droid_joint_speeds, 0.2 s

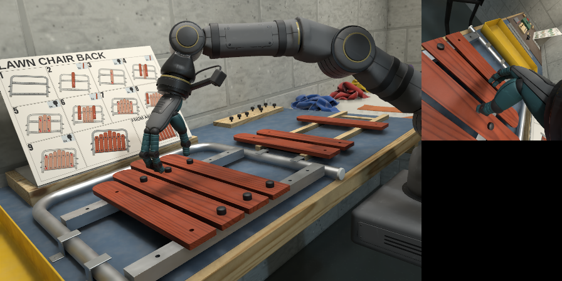R joints -42 46 20 43 3 70 -38, 374 477 94, 0 -15 -99, -2 99 -15, 54, tips 12 6 105, 20 72 105, 5 73 105. Torso joints 427. Base. Camera -124 812 289, 73 -63 -27, -67 -73 -10

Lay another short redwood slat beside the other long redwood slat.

[-0.01, 0.02, 0.00, -0.03, -0.01, 0.01, 0.01, 0.33, 0.000, 0.000, 0.000, 0.000, 0.000, 0.000, 0.000, 0.000, 0.000, 0.000, 0.060, -0.276, 0.00]
